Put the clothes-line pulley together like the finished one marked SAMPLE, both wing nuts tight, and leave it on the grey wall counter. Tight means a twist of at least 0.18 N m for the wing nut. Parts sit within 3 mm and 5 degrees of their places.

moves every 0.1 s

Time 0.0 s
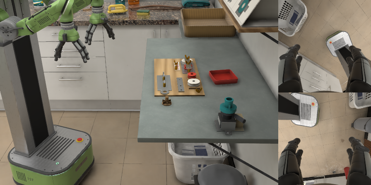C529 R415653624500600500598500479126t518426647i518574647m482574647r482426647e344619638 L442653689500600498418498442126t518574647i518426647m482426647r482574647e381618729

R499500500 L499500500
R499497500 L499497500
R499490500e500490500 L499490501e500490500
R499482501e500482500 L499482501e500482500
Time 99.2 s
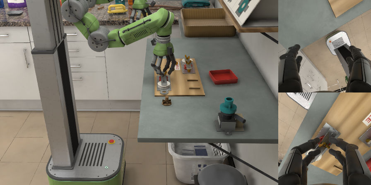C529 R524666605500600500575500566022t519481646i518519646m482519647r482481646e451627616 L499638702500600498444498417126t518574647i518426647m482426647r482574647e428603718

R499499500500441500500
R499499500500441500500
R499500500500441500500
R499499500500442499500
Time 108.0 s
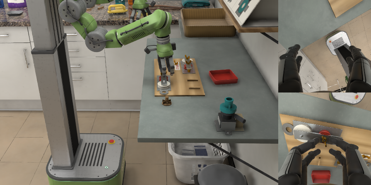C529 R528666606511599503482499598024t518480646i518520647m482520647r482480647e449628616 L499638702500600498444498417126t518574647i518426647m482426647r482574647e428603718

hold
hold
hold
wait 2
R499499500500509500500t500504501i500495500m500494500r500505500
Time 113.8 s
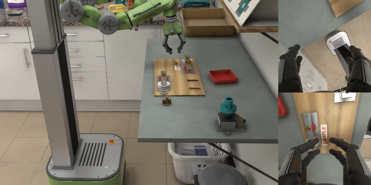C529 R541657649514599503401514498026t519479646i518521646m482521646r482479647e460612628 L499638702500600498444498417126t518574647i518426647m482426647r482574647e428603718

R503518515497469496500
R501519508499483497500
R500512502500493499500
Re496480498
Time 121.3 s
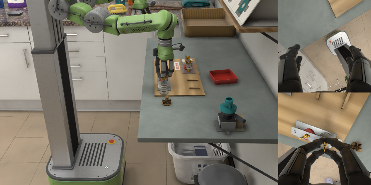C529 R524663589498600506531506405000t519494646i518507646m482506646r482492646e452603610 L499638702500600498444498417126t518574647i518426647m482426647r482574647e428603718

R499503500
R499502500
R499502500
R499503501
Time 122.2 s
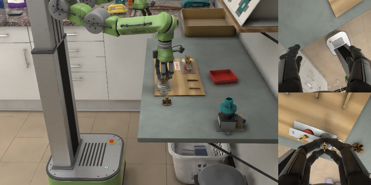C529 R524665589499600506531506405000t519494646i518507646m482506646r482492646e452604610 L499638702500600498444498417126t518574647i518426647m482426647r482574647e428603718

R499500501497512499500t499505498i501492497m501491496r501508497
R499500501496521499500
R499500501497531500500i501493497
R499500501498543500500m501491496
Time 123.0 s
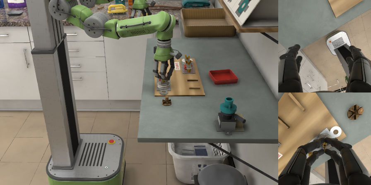C529 R524665589500600500427500431000t518494646i518507646m482507647r482492646e450610611 L499638702500600498444498417126t518574647i518426647m482426647r482574647e428603718

R500501501500557500500
R500501501500557500500
R500500500500557500500
R500500500501557500500e501504499
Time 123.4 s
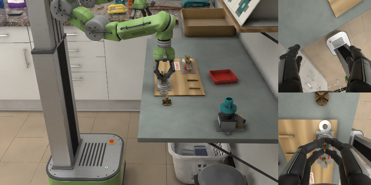C529 R524665588500600500401500511000t518495646i518507646m482507647r482493646e451614611 L499638702500600498444498417126t518574647i518426647m482426647r482574647e428603718

R500501500500557500500
R500501500500557500500
R500500500500557500500
R500501500500557500500
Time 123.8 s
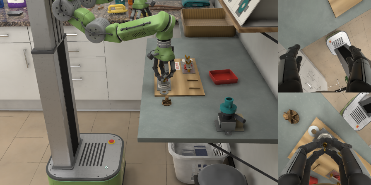C529 R524665589500600500444500583000t519495646i518507646m482507647r482493646e451616611 L499638702500600498444498417126t518574647i518426647m482426647r482574647e428603718

R500501500500557500500
R500500500500557500500
R499501500501557500500
R499501499501557499500t500504498r500506498
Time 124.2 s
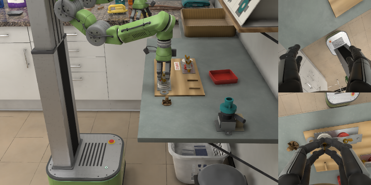C529 R524665589500600500527500596000t519495646i518507646m482507647r482493646e452619611 L499638702500600498444498417126t518574647i518426647m482426647r482574647e428603718

R499501499500557500500
R499501499500557500500
R499501499500557500500
R499501499500556500500
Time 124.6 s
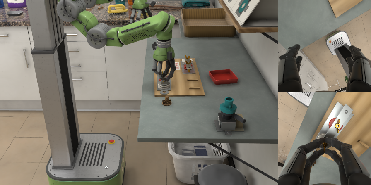C529 R524665589501600500591500542000t519494646i518507646m482507647r482493646e452622611 L499639702500600498444498417126t518574647i518426647m482426647r482574647e428603718

R499501499500556500500
R499501499500557500500
R498501499500557500500
R498501499501557500500
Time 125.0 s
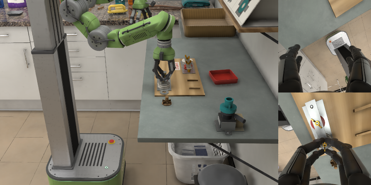C529 R524665589500600500591499459000t519494646i518507646m482507647r482493646e453625611 L499638702500600498444498417126t518574647i518426647m482426647r482574647e428603718

R498501499501555500500
R498501500500541500500
R498501500500526500500
R498501500500519500500
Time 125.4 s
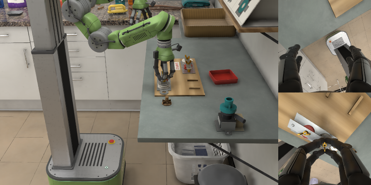C529 R524665589501600500549500413000t519494646i518507646m482507647r482493646e454626610 L499638702500600498444498417126t518574647i518426647m482426647r482574647e428603718

R498501500500517500500
R498501500500517500500
R498501500500518500500
R498501500500513500500
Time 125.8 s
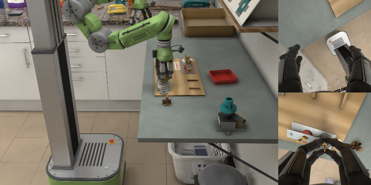C529 R524665589501600500524500403000t519494646i518507646m482507647r482493646e454627610 L499638702500600498444498417126t518574647i518426647m482426647r482574647e428603718

hold
hold
Rt499504498i501493497m501491496
R498501500500498501500t500502499i500497499m500496498r500503499
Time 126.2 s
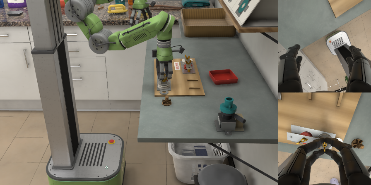C529 R524665589501600500520500402000t519494646i518507646m482507647r482493646e454628610 L499638702500600498444498417126t518574647i518426647m482426647r482574647e428603718

R498501500500496501500t501500500i500501500m500500501r500499500
R498501500500495500500t500499500m500501500
R498501500500493500500t500498500i500501500m500502500r500499500
R499500500500490500500t500497500i500502500m500502500r500498500
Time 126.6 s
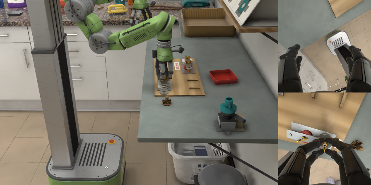C529 R524665589500600500528500404001t519492646i518510647m482509647r482490647e454628610 L499638702500600498444498417126t518574647i518426647m482426647r482574647e428603718

R499500500500486500500t500496500i500503500m500504500r500497500
R499500500500478500500t500491501i500509500m500509500r500491500
R499499500500469500500t499491500i500511499m500509499r500489499
R499499500500456500500m500507500r500491500
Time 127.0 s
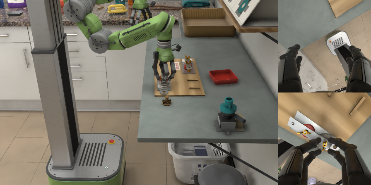C529 R524665589500600500563500422020t519483647i518519646m482517646r482481646e454628610 L499638702500600498444498417126t518574647i518426647m482426647r482574647e428603718

R499499501500446500500t500497500i500503500r500497500
R499499501500442500500i500499500r500501500
R499499500500441500500t500499500i500498501r500502500
R499499500500441500500
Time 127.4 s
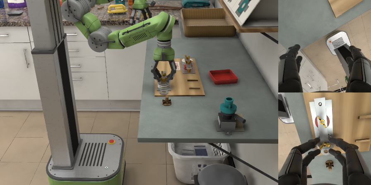C529 R524665589500600500600500499022t519481646i518520647m482519647r482480646e453626611 L499638702500600498444498417126t518574647i518426647m482426647r482574647e428603718

R499499500500441500500
R499500500500441500500
R499499500500442500500
R499499500500441500500
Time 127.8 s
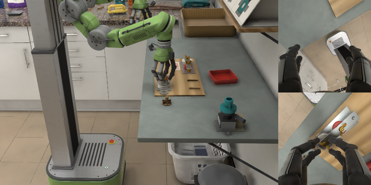C529 R524665589500600500563500577022t518481646i518519647m482519647r482481646e453624611 L499638702500600498444498417126t518574647i518426647m482426647r482574647e428603718

R499500501500441500500
R499500501500441499500
R499499501500441500500
R499499500500441500500
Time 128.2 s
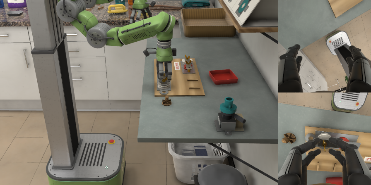C529 R524665589500600500479500598022t518481646i518519647m482519647r482481646e452621611 L499638702500600498444498417126t518574647i518426647m482426647r482574647e428603718

R499499500500441500500
R499499500500441499500
R499499500500441499500
R499499500499442500500
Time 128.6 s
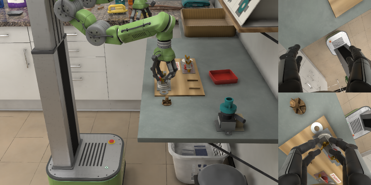C529 R524665589500600500410500544022t518481646i518519647m482519647r482481646e452619611 L499638702500600498444498417126t518574647i518426647m482426647r482574647e428603718

R499499501499442500500
R499499501500441499500
R499500500500441500500
R499500500500441500500
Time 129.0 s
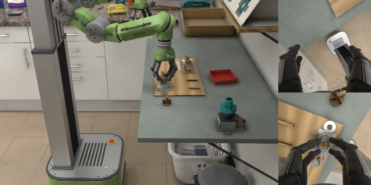C529 R524665589500600500410500457022t518481646i518519647m482519647r482481646e451615611 L499638702500600498444498417126t518574647i518426647m482426647r482574647e428603718

R499499500500441500500
R499499500500441500500
R499499501500441500500
R499499501500441499500
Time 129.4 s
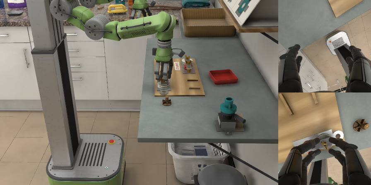C529 R524665589500600500477500403022t518481646i518519647m482519647r482481646e451612611 L499638702500600498444498417126t518574647i518426647m482426647r482574647e428603718

R499500500500446499500
R499499500500466500500
R499499500
hold
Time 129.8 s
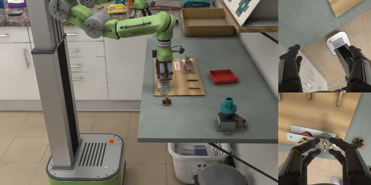C529 R524665589500600500518500402022t518481646i518519647m482519647r482481646e450610612 L499638702500600498444498417126t518574647i518426647m482426647r482574647e428603718

hold
R499499500500502500500t500502500i500497500m500497500r500502500
R499499500500503500500t500504500i500494500m500495500r500504500
R499499500500504500500t500504501m500495500
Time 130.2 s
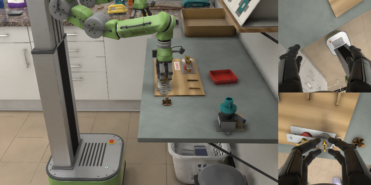C529 R524665589500600500515500401016t518484646i518515647m482516647r482483646e450610611 L499638702500600498444498417126t518574647i518426647m482426647r482574647e428603718

R499499500500505500500t500504501i500494500m500494500r500504501
R499499500500506500500t500505500i500494500m500494500r500504501
R499500500500511500500t500506500i500494500m500494500r500505500
R499500500500525499500t500506500i500494500m500494500r500506500
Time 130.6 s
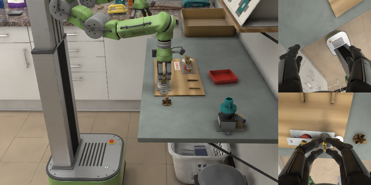C529 R524665589500600500499500400004t518489647i518509647m482510647r482488647e451611611 L499638702500600498444498417126t518574647i518426647m482426647r482574647e428603718

R499499500500540499500t500501500i500494500m500499500r500506500
R499499501500551500500t500500499r500506499
R499500500500556500500t500504498i500497498m500496498r500503498
R499500500500558500500t500509497i500494497m500489496r500506497
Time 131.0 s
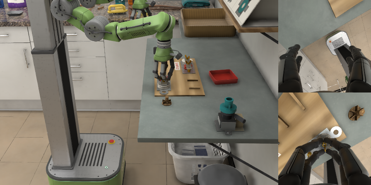C529 R524665588500600500430500429000t518490647i518505647m482509647r482493646e451614611 L499638702500600498444498417126t518574647i518426647m482426647r482574647e428603718

R499499501500559500500t500510497i500494497m500487495r500506497
R499499501500560500500t500508497i500493497m500489496r500507497
R499499500500559500500i500492496
R499499500500559500500i500491496
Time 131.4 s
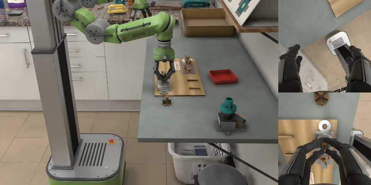C529 R524665589500600500401500511000t519492647i518505647m482508647r482493646e451617611 L499638702500600498444498417126t518574647i518426647m482426647r482574647e428603718

R499500500500559500500
R499499500500559500500
R500499500500559500500
R500500500500558500500
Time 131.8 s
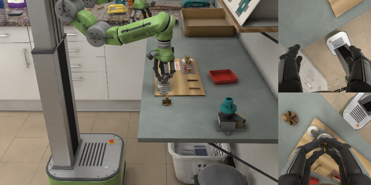C529 R524665589500600500447500585000t519492647i518505647m482508647r482493646e452620611 L499638702500600498444498417126t518574647i518426647m482426647r482574647e428603718

R499499500500558500500
R499499500500559500500
R499500500500559500500
R499500500500559500500
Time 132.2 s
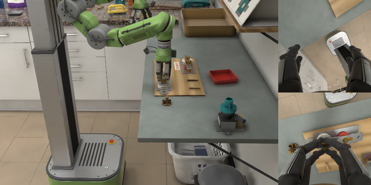C529 R524666589500600500533500594000t519492647i518505647m482508647r482493646e452623611 L499638702500600498444498417126t518574647i518426647m482426647r482574647e428603718

R499499500500559500500
R499499500500559500500
R499500500500559499500
R499500500500559499500
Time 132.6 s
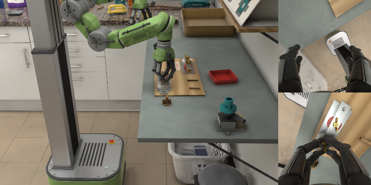C529 R524666589500600500594500533000t519492647i518505647m482508647r482493646e453625611 L499638702500600498444498417126t518574647i518426647m482426647r482574647e428603718

R499499500501559500500
R499500500501559500500
R499500500500559500500
R499499500500559500500
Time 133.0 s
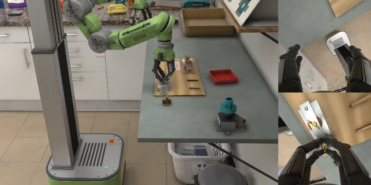C529 R524666589500600500585500447000t519492647i518505647m482508647r482493646e454627610 L499638702500600498444498417126t518574647i518426647m482426647r482574647e428603718

R499500500500556500500
R499500500500539500500
R499499501500520500500
R499499501500512500500
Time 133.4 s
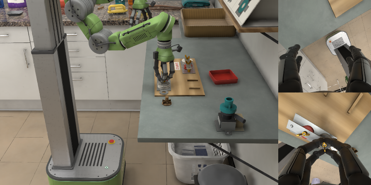C529 R524666589500600500548500412000t519492647i518505647m482508647r482493646e454628610 L499638702500600498444498417126t518574647i518426647m482426647r482574647e428603718

R499500500500511500500
R499500500500511500500
R498499501500511500500
R499499501500510500500
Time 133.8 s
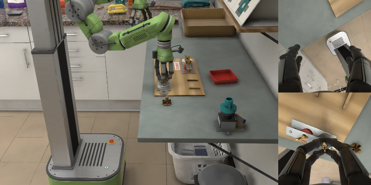C529 R524666589500600500533500405000t519492647i518505647m482508647r482493646e454628610 L499638702500600498444498417126t518574647i518426647m482426647r482574647e428603718

R499500500500510500500
R499500500500511500500
R499500500500511500500
R499499501500509500500
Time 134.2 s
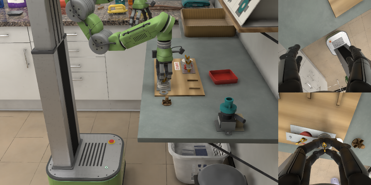C529 R524666589500600500517500401000t519492647i518505647m482508647r482493646e454629610 L499638702500600498444498417126t518574647i518426647m482426647r482574647e428603718

R499499501500505500500
hold
hold
R499499500500499500500t499506498i500493497
